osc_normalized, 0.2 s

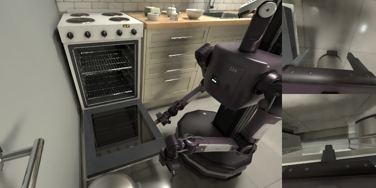R 374 -265 199, 92 8 -38, -6 100 7, 0. L 481 145 323, 5 4 -100, -3 100 4, 110. Camera 758 447 1091, -29 -75 -59, -94 34 3

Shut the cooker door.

[0.001, -0.005, 0.141, -0.018, -0.028, -0.052, 0.99, 0.001, 0.003, 0.001, 0.000, 0.000, 0.001, -1.00]
